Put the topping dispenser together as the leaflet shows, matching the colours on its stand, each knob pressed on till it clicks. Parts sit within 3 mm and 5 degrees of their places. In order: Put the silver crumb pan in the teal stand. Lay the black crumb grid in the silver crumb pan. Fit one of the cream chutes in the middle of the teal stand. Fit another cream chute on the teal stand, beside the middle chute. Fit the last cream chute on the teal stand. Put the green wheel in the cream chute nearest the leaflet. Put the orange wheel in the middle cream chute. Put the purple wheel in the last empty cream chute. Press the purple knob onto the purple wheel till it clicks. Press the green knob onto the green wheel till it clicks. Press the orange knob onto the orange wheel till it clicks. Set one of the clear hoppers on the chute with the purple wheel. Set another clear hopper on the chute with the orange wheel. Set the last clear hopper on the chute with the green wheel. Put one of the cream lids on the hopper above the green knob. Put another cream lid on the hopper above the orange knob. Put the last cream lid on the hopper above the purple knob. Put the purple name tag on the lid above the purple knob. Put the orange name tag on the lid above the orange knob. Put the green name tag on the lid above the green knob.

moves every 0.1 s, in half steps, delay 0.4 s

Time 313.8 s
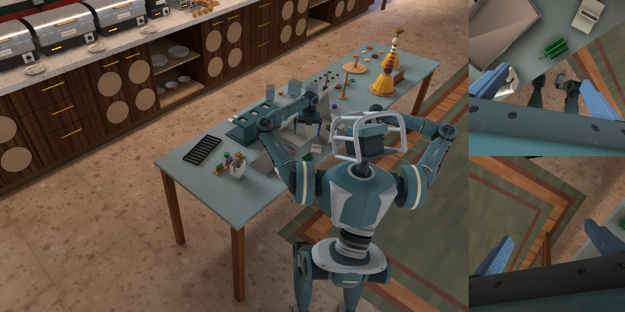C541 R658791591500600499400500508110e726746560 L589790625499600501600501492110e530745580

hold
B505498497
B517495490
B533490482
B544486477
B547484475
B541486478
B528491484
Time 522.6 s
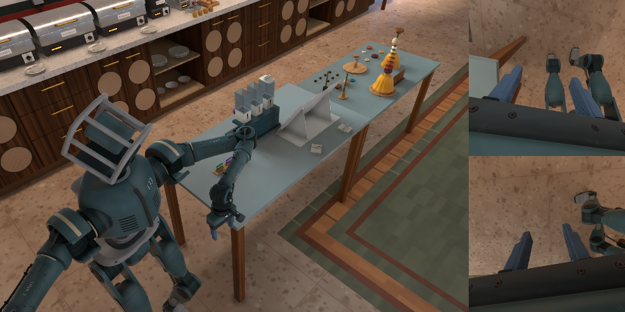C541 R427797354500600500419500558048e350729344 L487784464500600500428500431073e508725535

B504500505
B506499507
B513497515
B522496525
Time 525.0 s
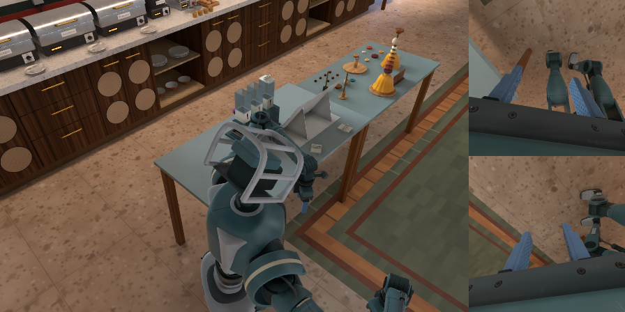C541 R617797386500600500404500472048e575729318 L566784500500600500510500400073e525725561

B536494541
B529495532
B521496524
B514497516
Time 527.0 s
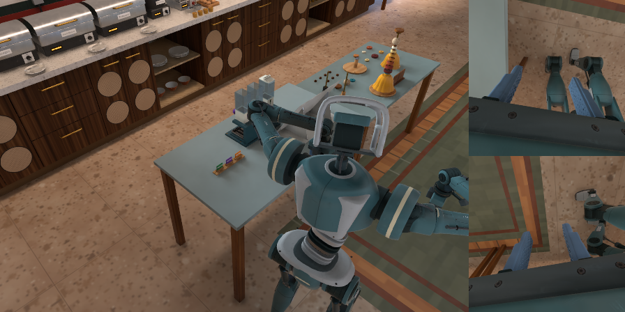C541 R701797497500600500440500420048e709729419 L593784559500600500567500426073e522725583

hold
hold
hold
hold
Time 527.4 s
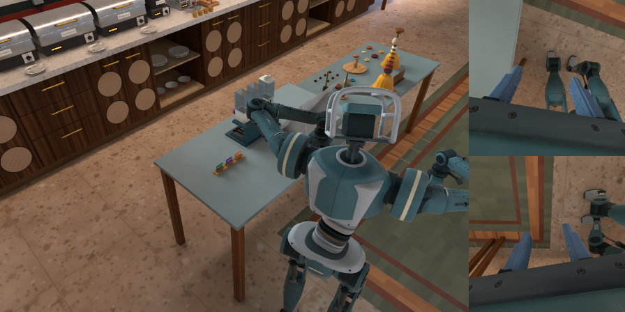C541 R708797520500600500448500414048e726729446 L594784570500600500575500434073e521725587

hold
hold
hold
L500532500
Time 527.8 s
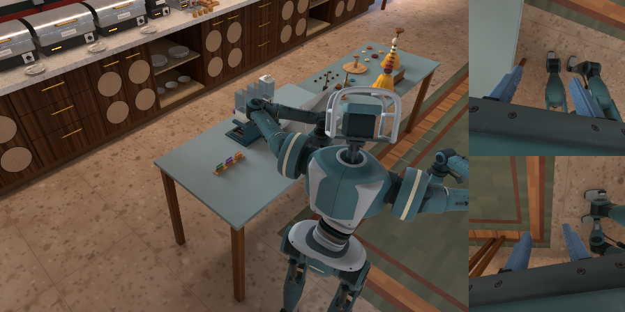C541 R708797520500600500449500414048e727729448 L594784570500600500575500434073e521725587

L500568502
L498602502
L498620502
L498626502e514548504
L500620502
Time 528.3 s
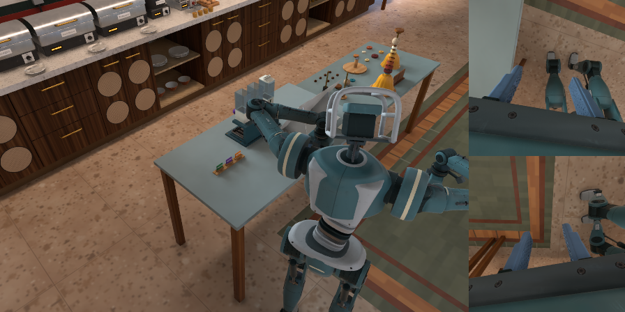C541 R708797520500600500449500414048e727729448 L594786570500600500575500434073e521726587

L500596502
L498568500
L498534500
L500510500
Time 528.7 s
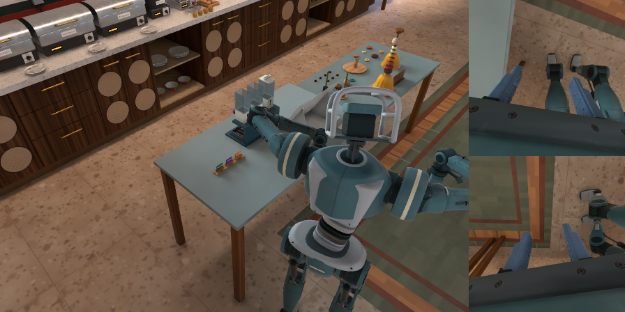C541 R708797521500600500449500414048e727729448 L593811571500600500575500434073e524736588

hold
hold
hold
L500500500 B504499503
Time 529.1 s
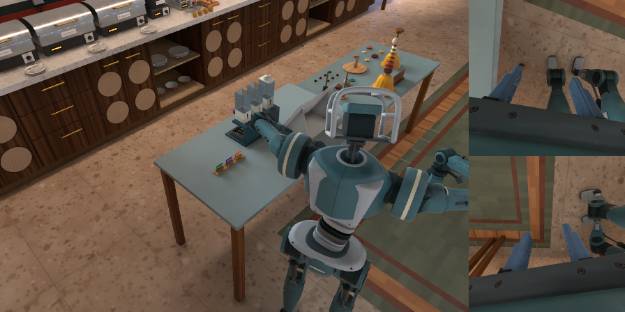C541 R708797521500600500449500414048e727729448 L593826571500600500575500434073e526743588

B512496508
B522493514
B531491519
B539489524
B546487529
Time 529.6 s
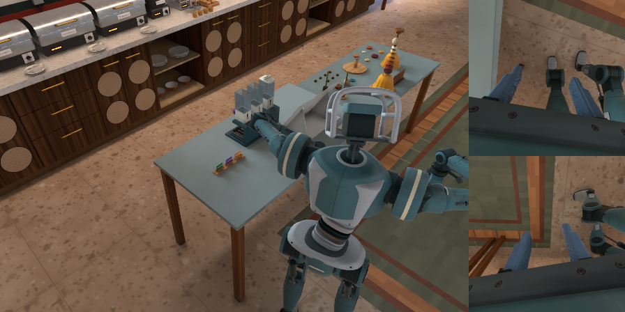C541 R708796521500600500449500414048e727729449 L593826571500600500575500434073e526743588

B551486533
B557484537
B561483539
B565482541
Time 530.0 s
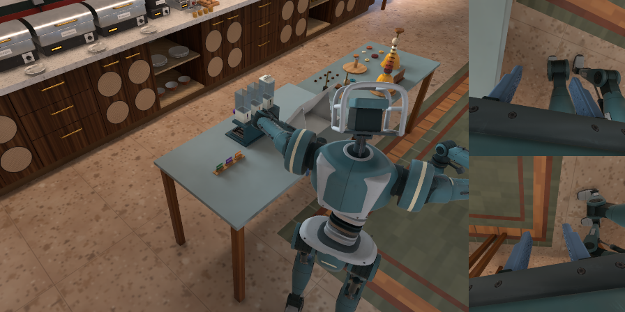C541 R715797536500600500454500411048e738729465 L598826580500600500579500438073e530743593

B567482542
B567482543
B566482543
B564483541
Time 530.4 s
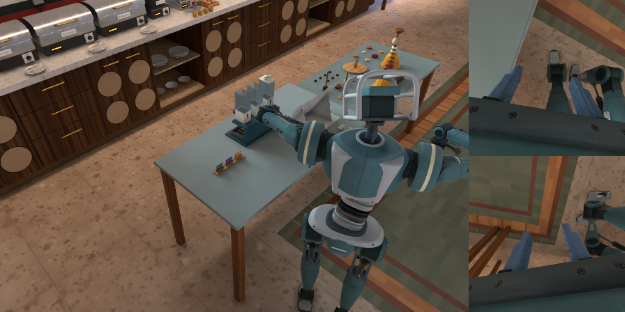C541 R726797567500600500464500407048e756729499 L604826597500600500585500447073e535743603

B561484539
B557484536
B552485533
B545487529
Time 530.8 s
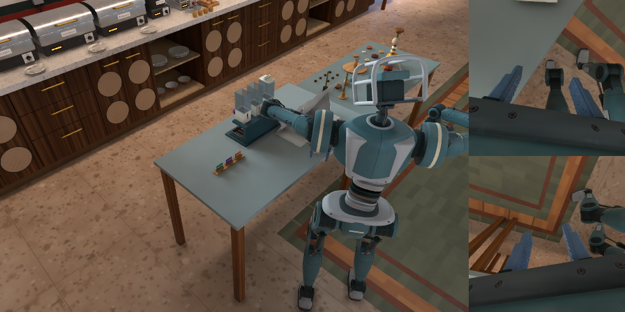C541 R734797605500600500476500403048e773729541 L610826619500600500591500458073e540743616

B538490525
B530492519
B521494514
B512496508
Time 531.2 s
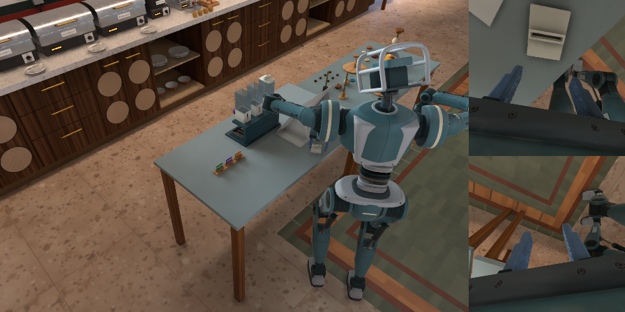C541 R737797638500600500487500401048e783729579 L612826639500600500595500469073e544743628

hold
hold
L504518498 B500500500
L508536498500502500500
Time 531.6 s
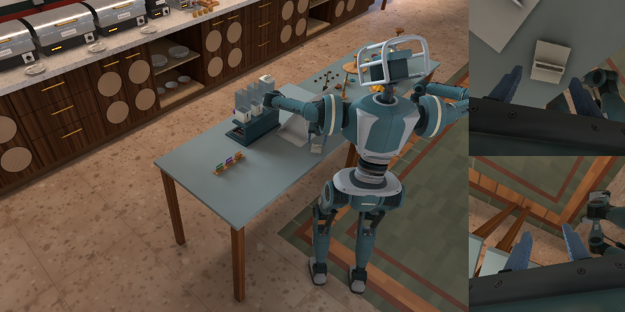C541 R737797657500600500493500400048e787729601 L612827650500600500597500475073e544743634

L506542498
L502536500
L500520498
hold
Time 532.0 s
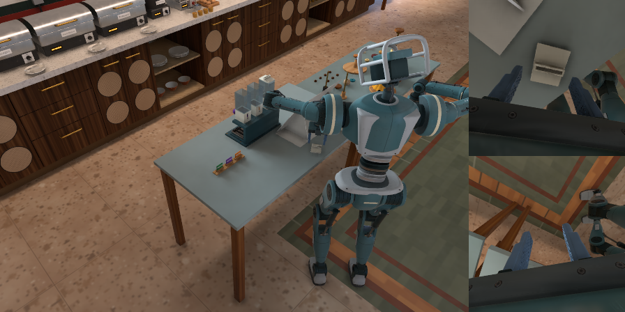C541 R737796658500600500494500400048e787729602 L612828650500600500597500475073e545744635

L500500500
hold
L500500500500500498473
hold
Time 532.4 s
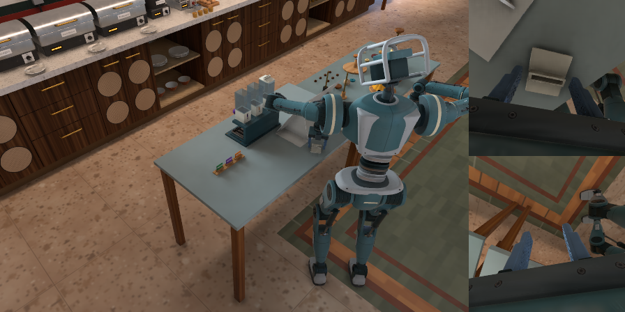C541 R737797658500600500494500400048e787729602 L613835650500600500597500474073e547748636

L500500500500500500500
hold
hold
hold
L500496500500500500493
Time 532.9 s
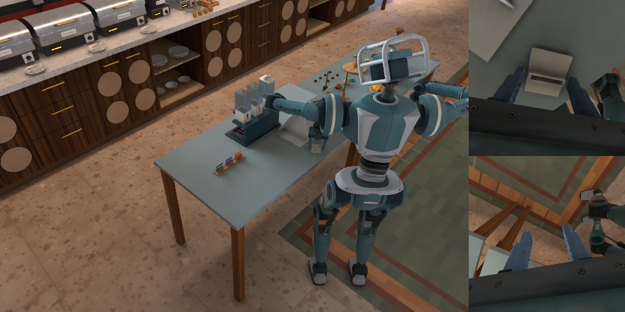C541 R737797658500600500494500400048e787729602 L613835650501600500597499474062e547748636

L500472500
L498442502500498500500
L498412506500494500500e484456495
L498392510500490500500e484446495
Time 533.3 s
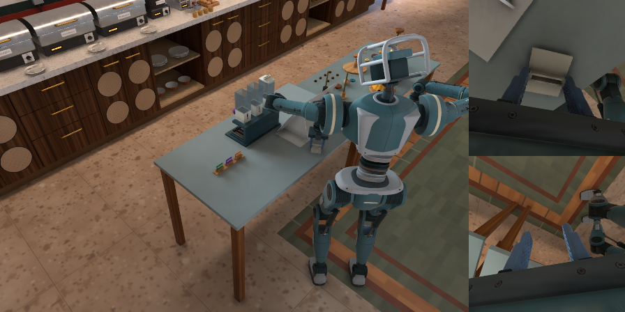C541 R737797658500600500494500400048e787729602 L613835650500600500597500474052e547748636

L498382512498486500500e484444493
L494380512498482500500
L492378512500480502500
L490378510500478502500
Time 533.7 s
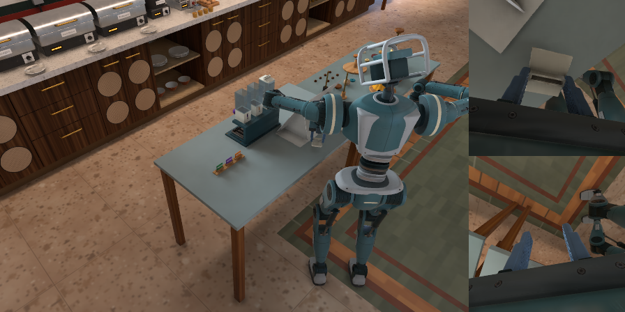C541 R737797658500600500494500400048e787729602 L613820651501600501597500477052e544743635

L484380511498478500500
L480382513498476500500
L474384515500474500500e487454478
L467388519500472500500e489454476
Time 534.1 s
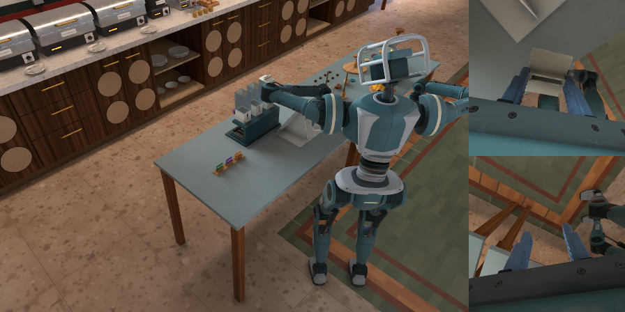C541 R737797658500600500494500400048e787729602 L612794653500600501600500491052e541731632

L453396526498472500500
L437410534498472500500
L419436545500472500500
L406464553500472502500
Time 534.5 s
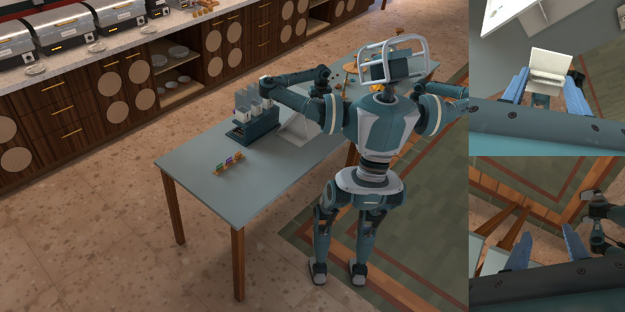C541 R737797658500600500494500400048e787729602 L607768656500600501600499509052e538721628

L398486557500472502500
L394498559500472502500
L394504559502474502500
L394504559502474502500e494502488
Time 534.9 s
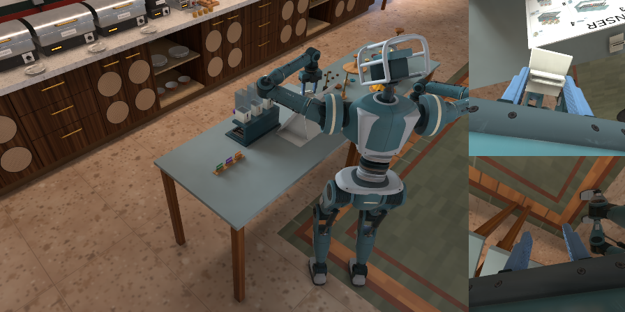C541 R737797658500600500494500400048e787729602 L592751664501600500595499530052e534717622

L394504559502476500500
L392502561502478500500
L392502561500480502500
L394502561500482504500
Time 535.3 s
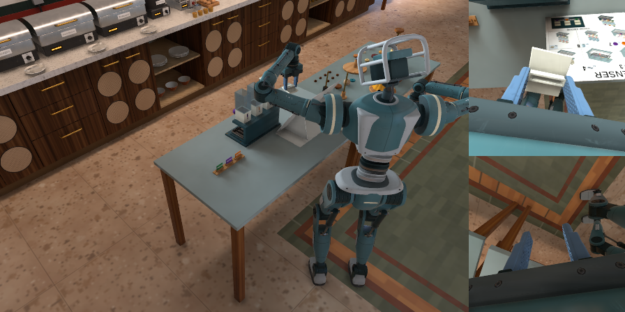C541 R737797658500600500494500400048e787729602 L569750676501600500587500549052e531719617

L398504561502484504500
L404504557502488502500e531484545
L427508542502492502500e527486539
L455510527e519494527
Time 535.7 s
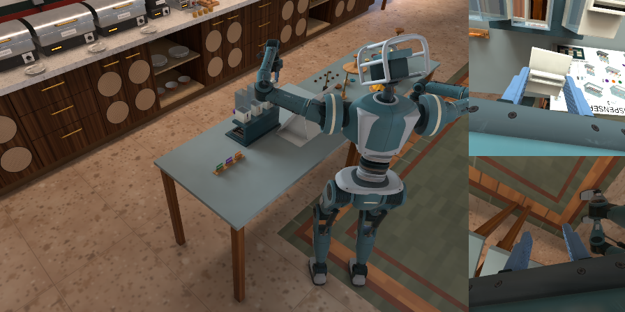C541 R737797658500600500494500400048e787729602 L545750689502600499578499563052e532719618

L478510515
hold
hold
hold
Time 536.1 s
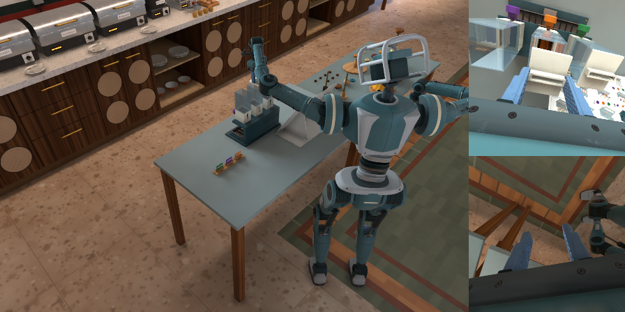C541 R737797658500600500494500400048e787729602 L527751698502600500572499569052e538717627

L500510498500498502500
L500518496500496502500
L500520496500496502500
L500516498
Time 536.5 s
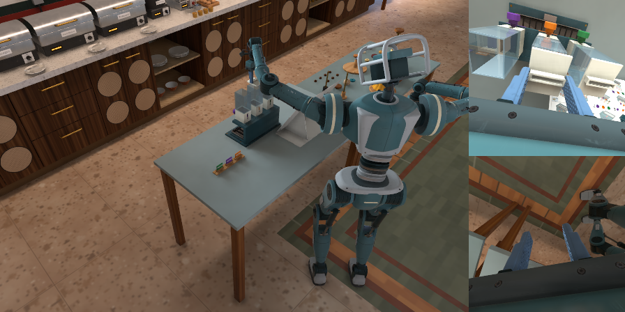C541 R737797658500600500494500400048e787729602 L526752700501600500572499569052e539717628

L500514500
L502514500
hold
L500502500
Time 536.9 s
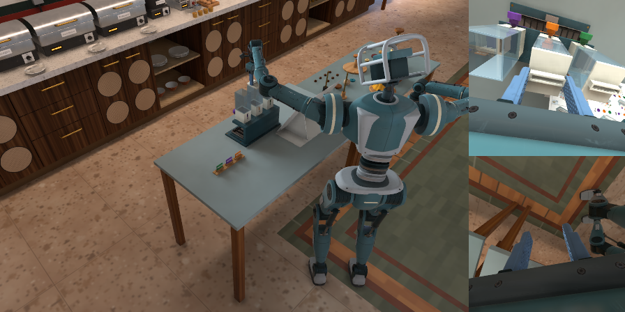C541 R737797658500600500494500400048e787729602 L526756699499600500571500571052e538718627

hold
hold
R474506513500496500488 L500502500498500500515
R447512530500490500500
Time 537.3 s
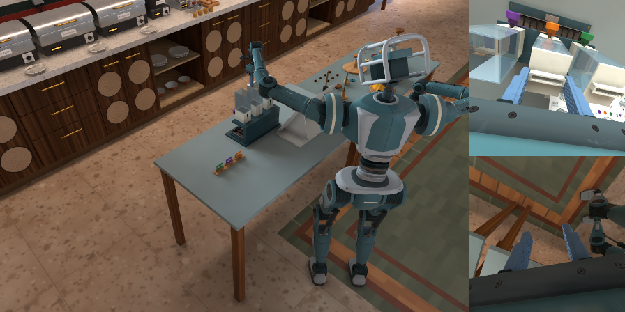C541 R737797658500600500494500400048e787729602 L526758699499600500571500571052e537719626

R421518545500482500500
R404522551500474500500
R398526553500468500500
R400526555500464500500e425510590 L500496500
R400526553500460500500e419508583 L502474500
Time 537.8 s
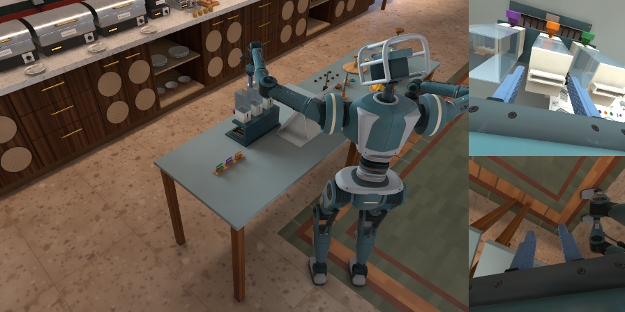C541 R730798662500600500499500400036e784729608 L526758699499600500571501571067e537719627

R400526553502458500500 L510454498
R402530553502458500500 L541458479500502500500
R404532553500458500500 L575474460e475494463
R404536551500460500500 L598496445500504500500
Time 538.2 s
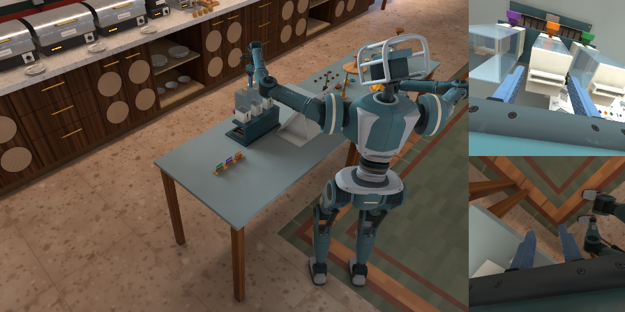C541 R708804674500600499524499403036e770731629 L526757699499600499571501571067e537719627

R404540551502464502500 L610516438498504498500
R410546551502470502500 L614530438498504498500
R419552545502476500500 L614536438498504498500
R447554530502484500500e422530508 L610538440498504498500
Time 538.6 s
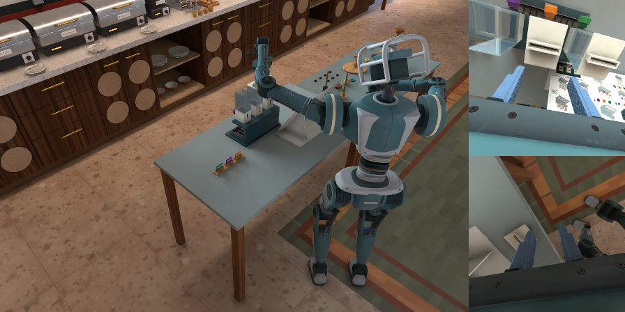C541 R686811685501600499553499415036e750736644 L537750693499600500572501570067e535717623

R476548515502492500500 L604536443498504498500
R494528506 L587532453
R500510502 L561524468
R502500502500500500500 L531514483
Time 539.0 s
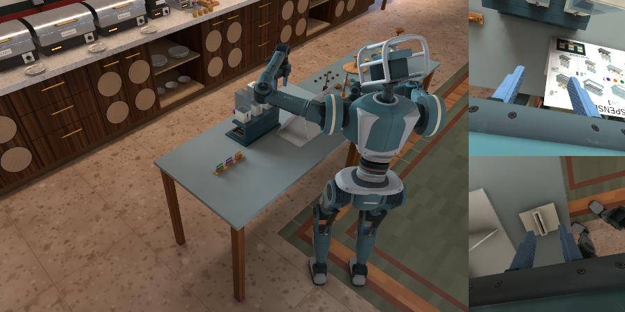C541 R667821695500600499570500428036e727744650 L561756681499600500574501567067e531721616

hold
hold
hold
R500520498500494500500
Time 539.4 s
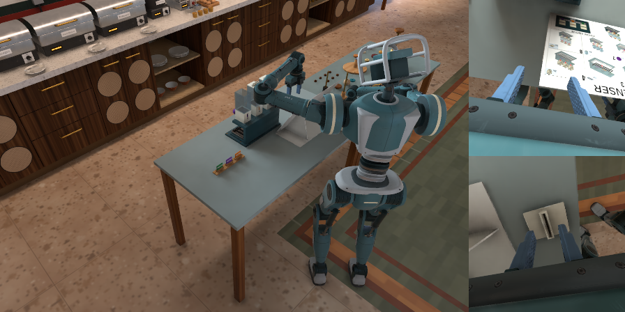C541 R665826696500600500571500430036e721747650 L577762672499600500575501566067e531722616

R500538498500490500500
R500544498 L500500500
R500538500
R500524500
hold
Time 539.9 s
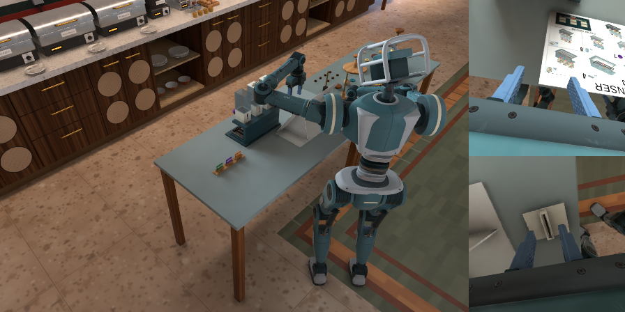C541 R665827696500600500572500431036e720748650 L578762672500600499575501566067e531722616

hold
hold
hold
R500500500500498500472
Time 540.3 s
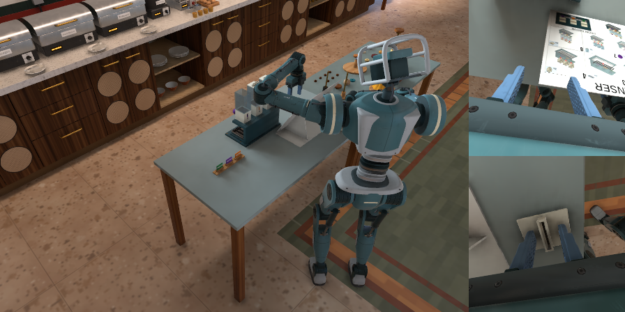C541 R665835696500600500574500433036e718753649 L578762672500600499575501566067e531722616

hold
R500500500500500500500
hold
hold
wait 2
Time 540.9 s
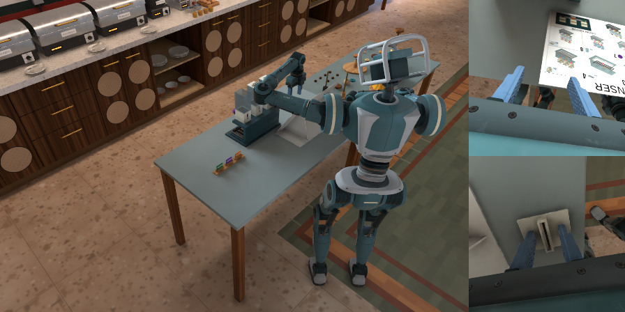C541 R665835696500600500575500434036e718753649 L578762672500600499575501566067e531722616

hold
hold
hold
R500494500
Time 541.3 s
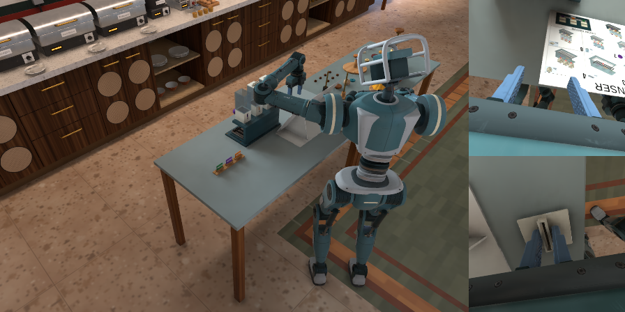C541 R665835696500600500574500433013e718753649 L578762672500600499575501566067e531722616

R506472500500502500504
R518446499500506500500
R548428496500512500500e566452504
R576422494500518500500e588442497
R594422491498524502500
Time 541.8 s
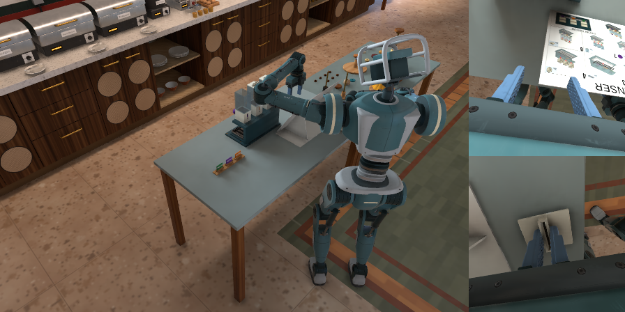C541 R665834696500600500574500433012e718753649 L578762672500600499575501566067e531722616

R598426491498530500500
R602428491500534500500
R602432491500536500500 L500500500
R602434491498540500500e577460460
